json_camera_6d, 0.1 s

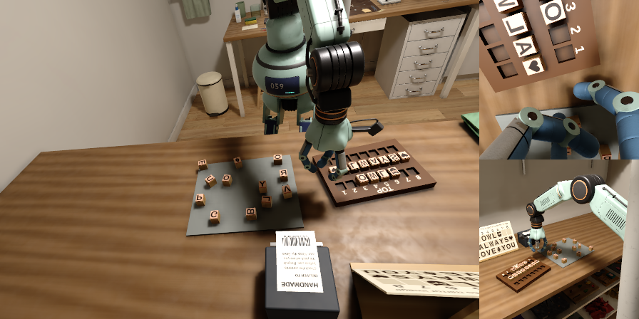R 207 20 594, 17 71 69, -62 62 -48, 38, tips 0 28 103, 23 13 147, -23 13 147. Camera 1356, -17 -71 -68
{"arm": {"position": [0.207, 0.020, 0.594], "rotation": [0.762, 0.345, -0.548, -0.624, 0.617, -0.479], "gripper": 0.038, "thumb": [0.000, 0.028, 0.103], "index": [0.023, 0.013, 0.147], "middle": [-0.023, 0.013, 0.147]}}

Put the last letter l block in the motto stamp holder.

{"arm": {"position": [0.149, 0.036, 0.591], "rotation": [0.871, 0.215, -0.441, -0.460, 0.673, -0.579], "gripper": 0.038, "thumb": [0.000, 0.028, 0.102], "index": [0.023, 0.013, 0.147], "middle": [-0.023, 0.013, 0.147]}}
